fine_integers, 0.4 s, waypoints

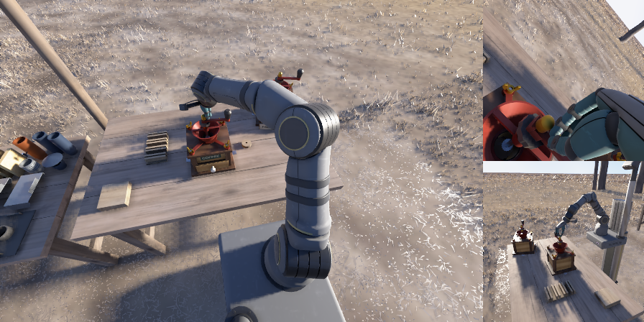R 584 162 1049, 0 0 -100, 100 0 0, 0, tips 13 34 104, 18 43 103, 3 44 104. Base. Head -11 54. Camera 11 145 1524, 57 -12 -81, -20 -98 0
58376,16169,104858,22172,22222,-5,0,1346,3367,10388,1798,4252,10326,340,4417,10393,0,0,0,-2002,9481

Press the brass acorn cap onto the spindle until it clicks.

58044,15525,107215,22174,22222,-5,0,1429,3605,10318,1741,4088,10244,331,4475,10435,-13,-2,1,-2001,9451
